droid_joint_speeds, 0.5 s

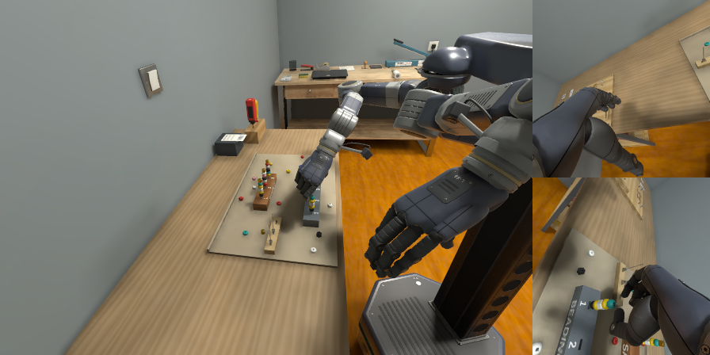R joints 58 79 -95 115 54 -56 9, 480 -156 911, 25 -21 -95, 65 76 0, 10, tips 17 30 106, 18 65 107, 6 43 74, -10 41 66, -21 39 59. L joints -49 96 60 116 -75 -99 -63, 442 229 1088, 0 0 -100, -100 0 0, 96, tips 15 12 123, 21 -106 124, 4 -106 125, -13 -107 122, -28 -104 102. Torso joints 539. Base. Camera 669 457 1402, -9 -83 -55, -98 15 -8

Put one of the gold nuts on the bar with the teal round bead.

[-0.47, 0.01, 0.27, -1.07, 1.00, 0.05, -0.99, 0.91, 0.000, 0.001, 0.001, 0.001, -0.002, 0.001, 0.001, 0.000, 0.000, -0.001, -0.001, 0.000, -0.001, 0.000, 0.001, 0.00, 0.00, 0.00, 0.00, 0.00, 0.00, 0.00, 0.00, 0.000, 0.000, 0.000, 0.000, 0.000, 0.000, 0.000, 0.000, 0.000, 0.000, 0.000, 0.000, 0.000, 0.000, 0.000, 0.000, 0.000, 0.000, 0.000]
